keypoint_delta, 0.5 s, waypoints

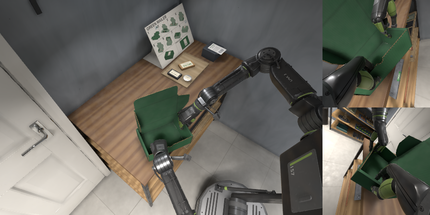R 128 850 473, -5 100 -1, -91 -5 -42, 2, tips 16 37 123, 17 63 125, 6 44 66, -10 42 59, -21 41 53. L 7 870 338, -2 100 6, 13 6 -99, 0, tips 17 -41 123, 22 -54 126, 4 -50 123, -12 -46 120, -28 -51 109. Base. Camera 1770, 0 82 58, 100 0 0

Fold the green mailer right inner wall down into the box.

R500512500496500498504500502t502517494i502478491m500501497r499502497l500501499 L501516500503500492501500500t504464478i497523488m501507496r500502499l500499500 B500500500
